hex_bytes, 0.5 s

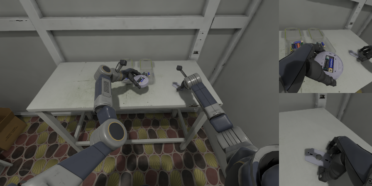R 286 583 617, -28 90 33, 77 0 64, 38, tips 15 11 114, 15 83 115, 6 44 74, -10 40 66, -21 39 60. L -2 486 563, 74 67 -5, -6 -1 -100, 89, tips 15 4 125, 21 -101 124, 4 -99 125, -12 -91 121, -27 -92 108. Camera 597, 0 72 69, 100 0 0

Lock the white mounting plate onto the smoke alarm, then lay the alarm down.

7C37FC896800800800B2D80F8447A880C7A97A68008008008008008008008008008008008008008008003B280C7F57F27FC80E7F48067FF7F3800800800800800800
